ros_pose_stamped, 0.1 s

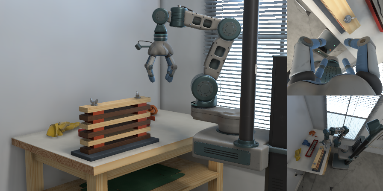R 380 84 1143, 0 0 -100, -5 -100 0, 80, tips 0 -49 157, 50 0 157, 0 49 157, -50 0 157. Base. Camera -646 1482 1337, 62 -77 -16, -78 -62 0
pose: {position: {x: 0.3801, y: 0.0838, z: 1.1429}, orientation: {x: -1.000, y: 0.027, z: 0.000, w: 0.001}}
gripper: {position: 0.0795}
thumb: {thumb_x: 0.0000, thumb_y: -0.0495, thumb_z: 0.1571}
index: {index_x: 0.0496, index_y: 0.0000, index_z: 0.1572}
middle: {middle_x: 0.0000, middle_y: 0.0491, middle_z: 0.1572}
ring: {ring_x: -0.0500, ring_y: 0.0000, ring_z: 0.1574}
base: {forward: 0.0000, left: 0.0000, turn_left: 0.000}

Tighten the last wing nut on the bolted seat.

finished: true
